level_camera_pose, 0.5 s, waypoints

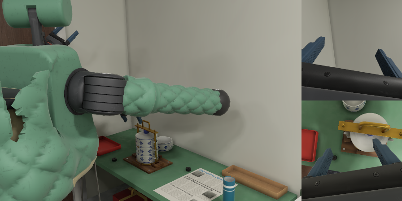R -116 568 1669, 27 87 41, 87 -3 -50, 86. L -443 87 1805, 65 -60 47, 73 32 -60, 110. Camera 819, -1 27 96, 100 3 0
R471642667527587541587497450086 L389522701565440547573532440110

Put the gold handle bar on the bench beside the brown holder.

R481634663544581538565500424086
